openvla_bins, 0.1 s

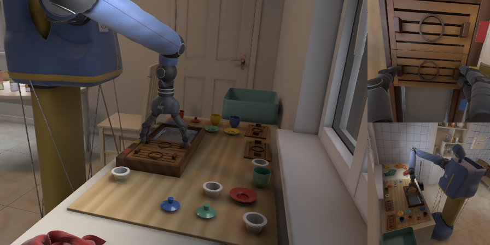R -74 68 1124, -4 95 31, -97 -12 23, 147, tips 0 -86 177, 15 84 178, -15 84 178. Base. Camera 475, 4 -95 -30

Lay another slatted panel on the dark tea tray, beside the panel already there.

128 128 128 128 128 128 253 128 118 126 128 137 127 128 135 126 128 128 128
